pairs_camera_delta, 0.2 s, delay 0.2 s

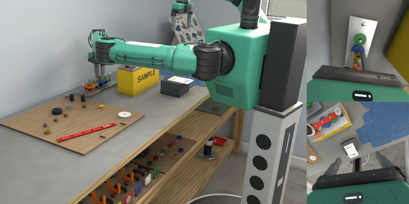R 142 -380 1764, -3 93 38, 69 -26 68, 110. L -280 -136 1819, -3 92 39, 87 21 -44, 23. Base. Camera 1496, 3 -93 -38

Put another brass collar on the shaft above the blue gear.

R: position x=-2 y=+0 z=+1 | L: position x=-1 y=+15 z=+6 rotation rx=-0.2 ry=+0.0 rz=-0.1 grip=-23 | base forward=+0 left=+0 turn_left=+0.0
